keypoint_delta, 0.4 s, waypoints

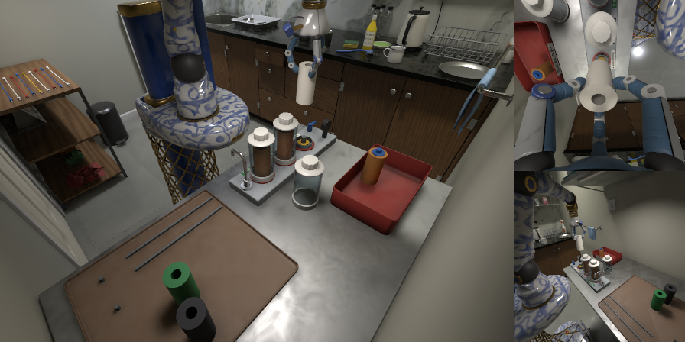R 133 263 717, 0 100 0, -22 0 98, 43, tips 0 -29 146, 26 15 145, -26 15 145. Base. Camera 582, -3 67 74, 100 4 0

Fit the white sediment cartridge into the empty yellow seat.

R513605528505499517498499484t500521492i474485487m525485487 B500500500
